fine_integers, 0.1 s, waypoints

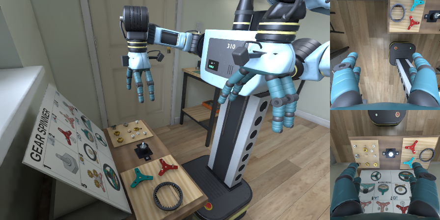R 474 -20 251, 0 -1 -100, 0 100 -1, 112, tips 19 -66 131, 19 66 131, -19 66 131, -19 -66 131. L 336 305 301, 0 -1 -100, 0 -100 1, 112, tips 19 66 131, 19 -66 131, -19 -66 131, -19 66 131. Base. Camera 650 481 449, -44 -77 -46, -88 48 3
47384,-1979,25114,3,-31400,112,11170,1859,-6586,13115,1857,6570,13121,-1857,6570,13121,-1857,-6571,13121,33643,30514,30120,31344,-14,-30,11170,1857,6608,13105,1857,-6612,13102,-1857,-6612,13102,-1857,6610,13103,0,0,0

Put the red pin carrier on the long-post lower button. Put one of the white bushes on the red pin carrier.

47394,-2468,25098,-3,-31407,15,11170,1860,-6583,13116,1857,6567,13123,-1857,6567,13123,-1857,-6567,13123,33638,30021,30268,31405,-19,-20,11170,1857,6608,13105,1857,-6612,13102,-1857,-6612,13102,-1857,6610,13103,24,171,16
